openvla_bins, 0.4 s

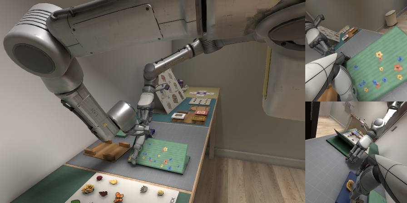R -21 105 951, 3 96 26, -34 26 -90, 12, tips 16 30 123, 18 71 124, 7 47 80, -11 44 71. L -34 211 784, 4 96 27, -39 27 -88, 104, tips 8 20 128, 25 -125 129, 6 -122 130, -12 -123 126. Camera 426, -4 -96 -27

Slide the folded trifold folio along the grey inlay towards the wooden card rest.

128 128 128 128 128 128 30 128 128 128 128 128 128 128 128 128 128 128 128 129 130 128 128 132 129 255 128 128 128 128 129 128 128 128 128 128 128 128
